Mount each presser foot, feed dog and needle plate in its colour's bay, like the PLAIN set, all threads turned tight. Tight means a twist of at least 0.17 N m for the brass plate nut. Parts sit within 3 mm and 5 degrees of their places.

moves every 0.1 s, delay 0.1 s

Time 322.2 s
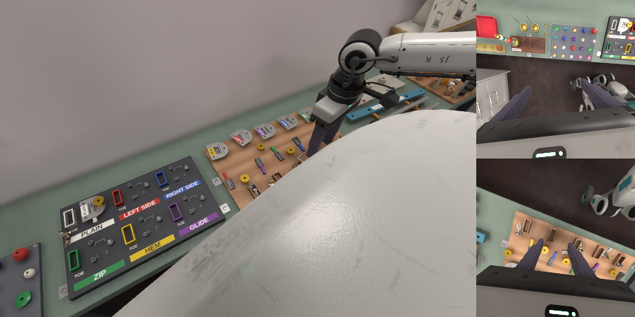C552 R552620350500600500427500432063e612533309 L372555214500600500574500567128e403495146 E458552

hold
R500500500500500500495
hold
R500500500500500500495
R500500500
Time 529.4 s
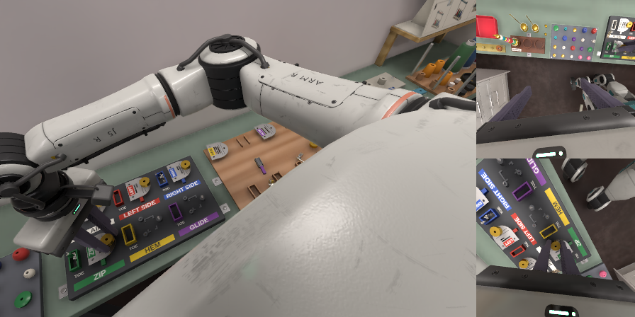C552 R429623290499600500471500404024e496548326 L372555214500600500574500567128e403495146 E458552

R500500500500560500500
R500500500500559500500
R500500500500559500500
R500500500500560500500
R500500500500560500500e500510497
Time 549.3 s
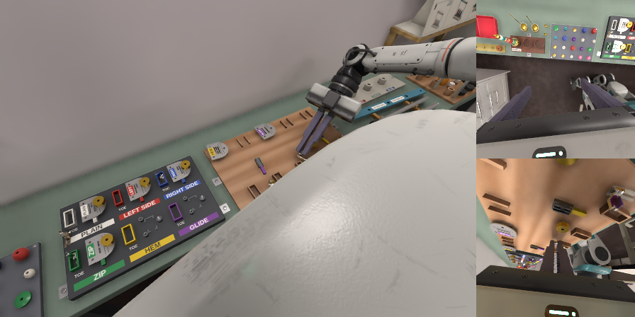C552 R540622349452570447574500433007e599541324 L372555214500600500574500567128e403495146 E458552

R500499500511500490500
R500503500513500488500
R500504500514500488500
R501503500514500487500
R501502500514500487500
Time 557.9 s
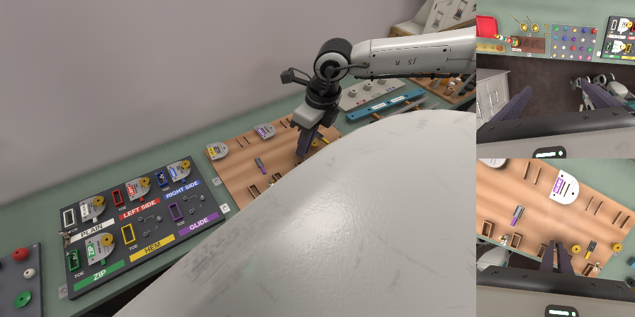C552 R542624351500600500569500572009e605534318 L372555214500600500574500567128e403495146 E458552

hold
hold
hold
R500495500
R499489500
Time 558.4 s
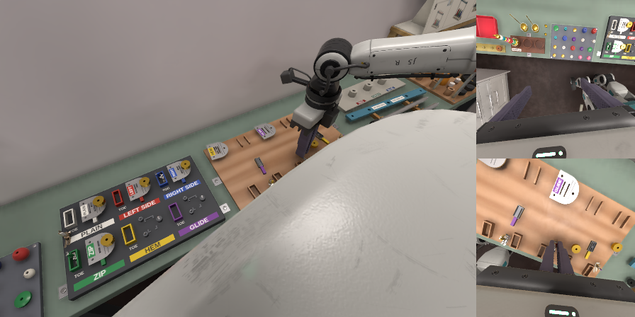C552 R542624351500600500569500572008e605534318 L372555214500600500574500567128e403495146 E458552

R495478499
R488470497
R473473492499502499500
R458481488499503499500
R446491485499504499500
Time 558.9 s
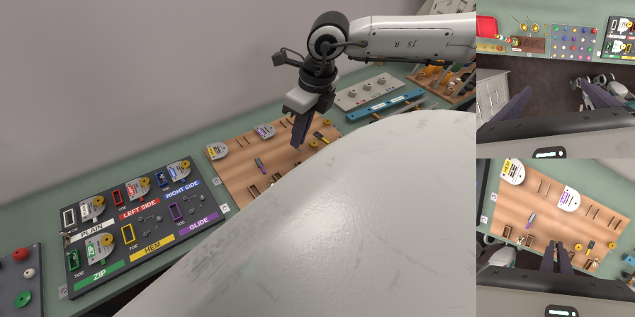C552 R533612349500600499571500571008e603534320 L371555214500600500574500567128e403495146 E458552

R440497483499504499500e454512538
R437500483499504499500e445509537
R437500483499504499500e442507532
R438500482499504500500
R438500482499504500500
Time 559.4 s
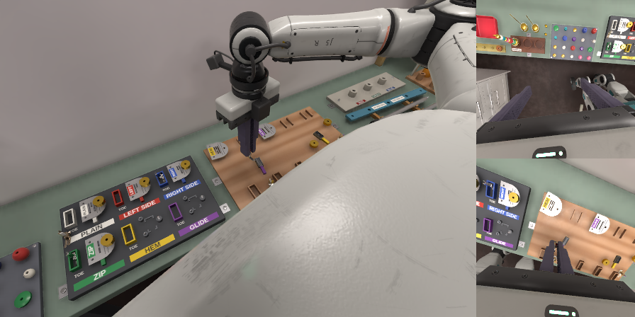C552 R500610339503600498576500565008e577540338 L372555214500600500574500567128e403495146 E458552

R437500482499504500500
R437500482499504500500
R437500483499504500500
R437500483499504500500
R437500482499503500500
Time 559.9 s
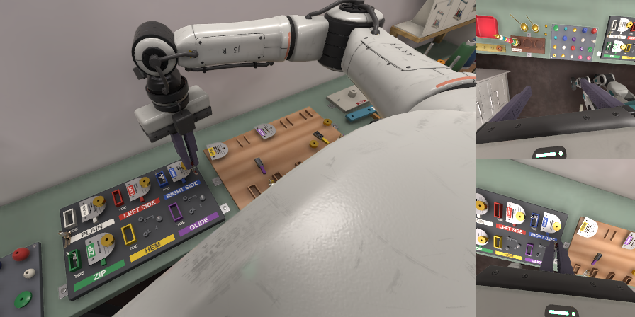C552 R466610330504600495581500559008e542544345 L372555214500600500574500567128e403495146 E458552

R437500482499503501500
R438500483499504501500
R440500484500504500500
R448502486500503500500
R458505489500502501500
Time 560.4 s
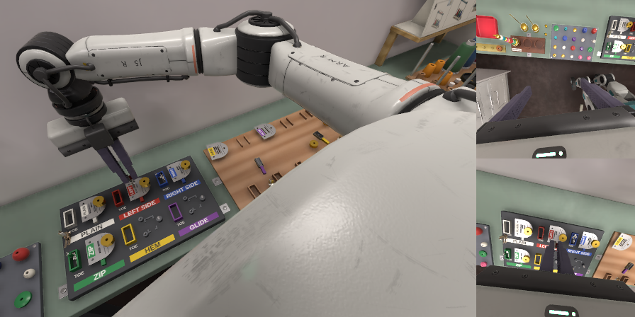C552 R433610320506600493585499553008e507544334 L371555214500600500574500567128e403495146 E458552

R475513495
R489520499500501501500
R497519501
R499512500
R500505501
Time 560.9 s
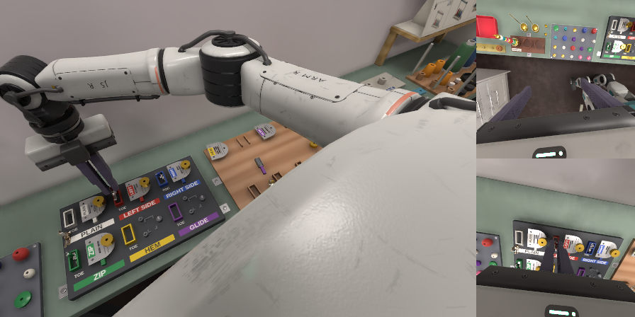C552 R424618318505600492586500551008e496547326 L372555214500600500574500567128e403495146 E458552

R500501501
R500500500500500501500
R500500500
hold
R500500500
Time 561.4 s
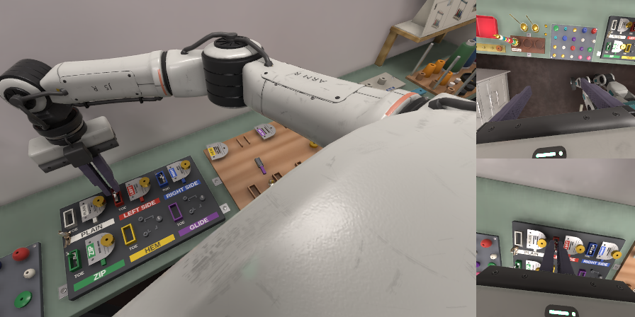C552 R424619318504600492586501551008e496548326 L372555214500600500574500567128e403495146 E458552

R500501500500501500500
R500502500500503499500
R500504501
R500505500
R499504500
R497503501501500500500
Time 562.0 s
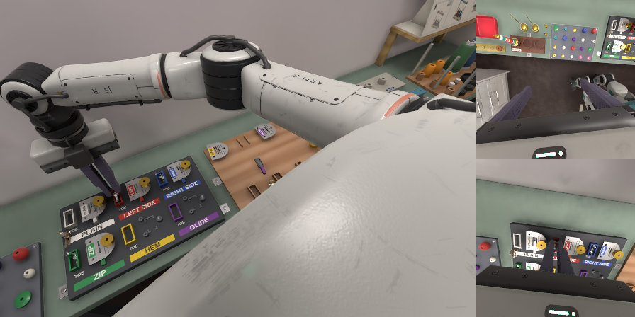C552 R424620318505600492587500549008e496548325 L372555214500600500574500567128e403495146 E458552

R499503502502500501500
R501503501503500502500
R502504500504500503500
R501504499505500503500
R500503499
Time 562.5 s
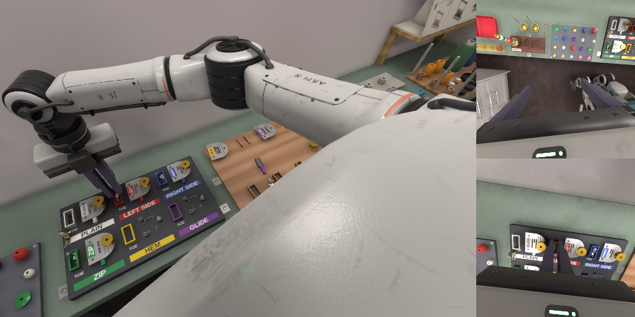C552 R424622318501600497587500549008e497549326 L372555214500600500574500567128e403495146 E458552

R500502499502500501500
hold
R500500500500500500500
hold
hold
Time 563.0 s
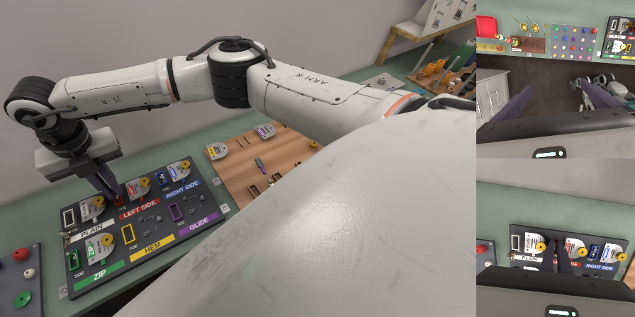C552 R424623318500600500587500549008e498549327 L371555214500600500574500567128e403495146 E458552

R500500499500500500507
hold
hold
hold
hold
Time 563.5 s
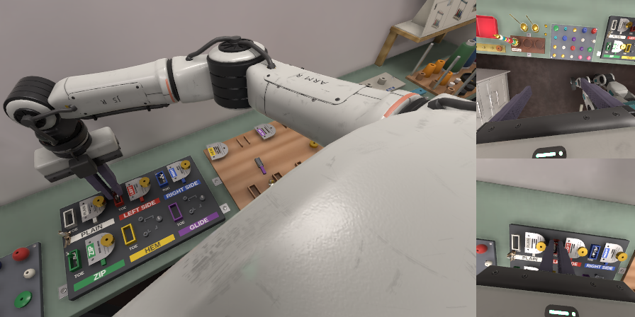C552 R424623318500600500587500549015e498549327 L372555214500600500574500567128e403495146 E458552

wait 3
R500495500
R501489501
R508482501500501500500
R517478502500501500503
R533484504500502500500
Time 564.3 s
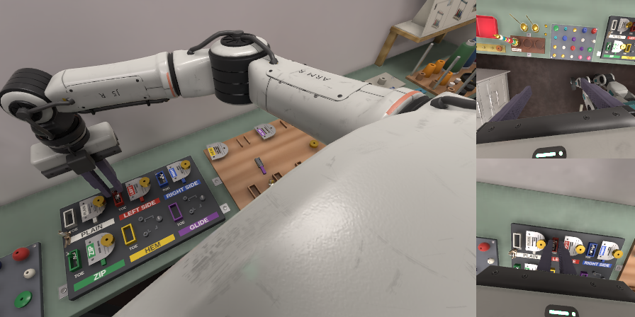C552 R425618318500600500587500548015e499547329 L371555214500600500574500567128e403495146 E458552

R548494504500503500500
R557499505499503499500e550498525
R561500506499504499500e555497522
R562501506500504499500
R563502505500504499500
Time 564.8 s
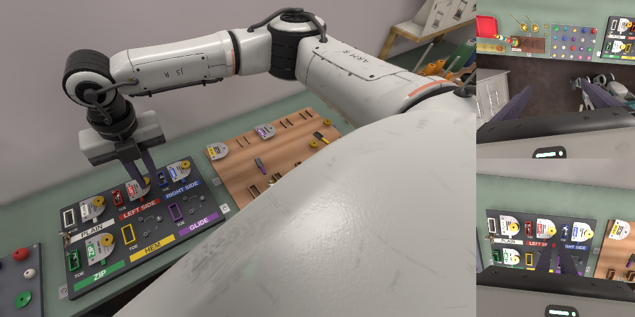C552 R450614321499600500590500544018e523545341 L371555214500600500574500567128e403495146 E458552

R563501505499504499500
R563501506499503499500
R562503506499503499500
R562506506499504499500
R563508505500504499500
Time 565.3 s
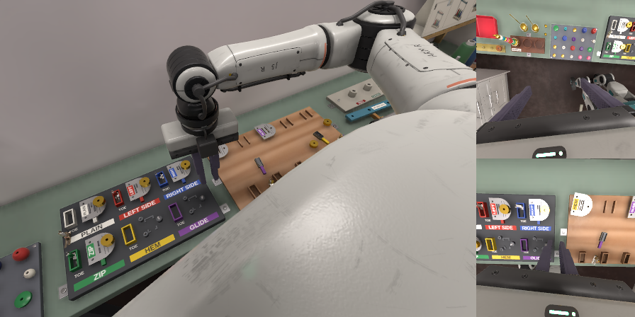C552 R484614324499600500593501538018e557544344 L372555214500600500574500567128e403495146 E458552

R561509505500504499500
R555509505500503499500
R546508504500502499500
R530506503500502499500
R515503502
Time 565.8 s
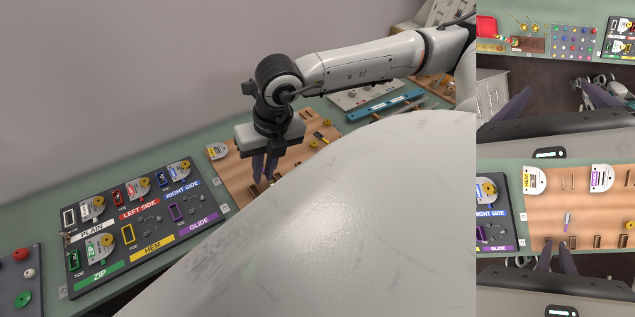C552 R514619326499600500595501532018e589540332 L372555214500600500574500567128e403495146 E458552

R505501501
hold
hold
hold
R500502500
R500504500
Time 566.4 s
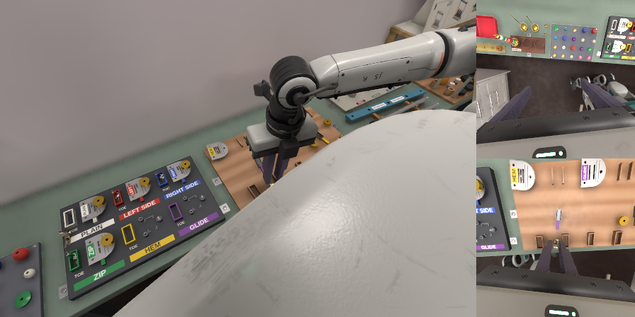C552 R518620327500600500595500531018e592539330 L372555214500600500574500567128e403495146 E458552

R500508500
R500511500
R500509500
R500505500
R500502500
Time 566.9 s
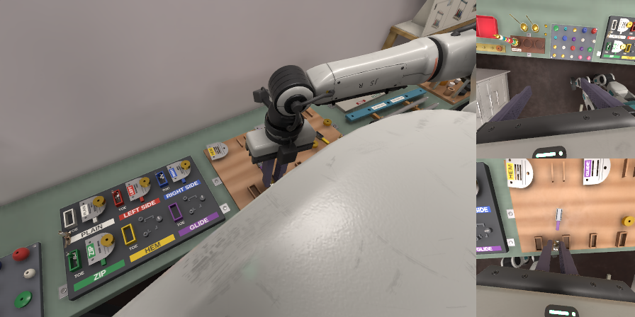C552 R518624327500600500595500531018e592540330 L372555214500600500574500567128e403495146 E458552

R500501500
hold
R500500500500500500495
hold
hold
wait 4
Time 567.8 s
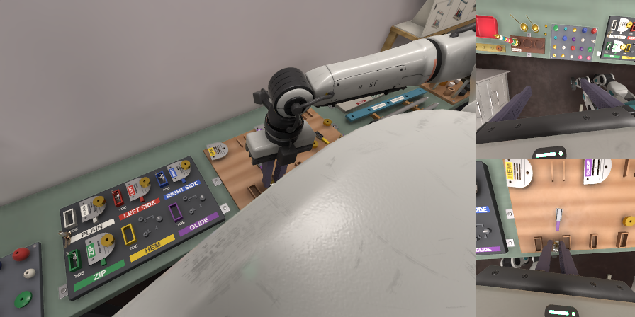C552 R518624327500600500595500531015e592540330 L372555214500600500574500567128e403495146 E458552

R500500500500500500496
hold
R500500500500500500497
hold
hold
hold
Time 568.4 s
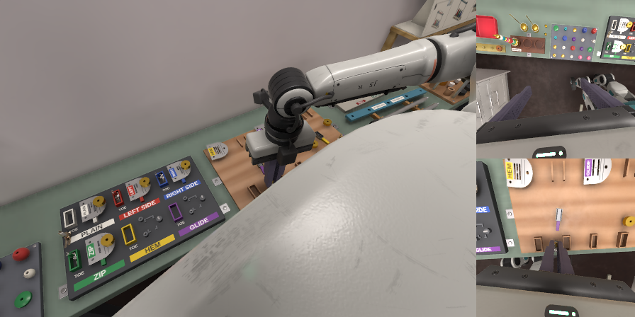C552 R518624327500600500595500531008e592540330 L372555214500600500574500567128e403495146 E458552

hold
R500495500
R499489500
R494478498
R487470495499499500500
R472473490499498500500e473499518
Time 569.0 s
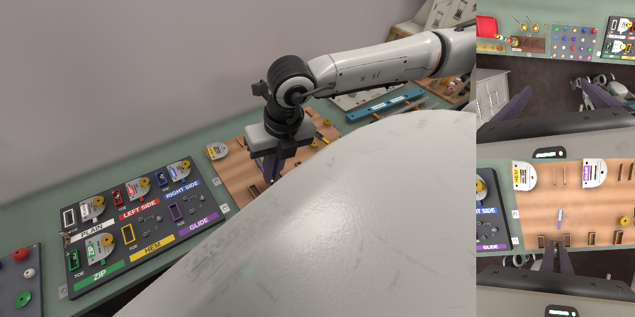C552 R517617326500600500595500531008e591540330 L372555214500600500574500567128e403495146 E458552

R459482484499497500500e454501526
R450491481498496499500e441506528
R446498479498495499500e434508524
R444500478498495499500
R444500478498496500500
